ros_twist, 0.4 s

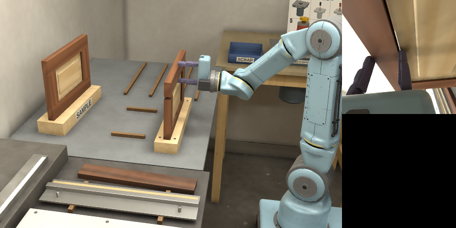R 466 -170 996, 100 0 1, 1 0 -100, 44. Base. Camera 300 1090 1503, 14 -88 -44, -99 -16 2

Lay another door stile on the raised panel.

twist: {linear: {x: 0.000, y: 0.000, z: -0.024}, angular: {x: 0.00, y: 0.00, z: 0.00}}
gripper: {position: 0.035}
cmd_vel: {linear: {x: 0.000, y: 0.000}, angular: {z: 0.000}}
